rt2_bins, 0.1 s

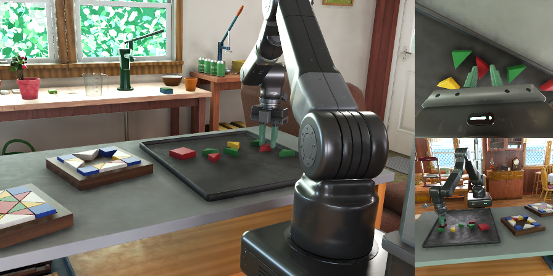R 641 -292 893, -1 0 -100, -88 -47 0, 28. Base. Camera -445 547 1278, 84 -47 -26, -48 -87 2

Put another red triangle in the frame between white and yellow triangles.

0 128 128 130 128 128 128 202 128 128 128
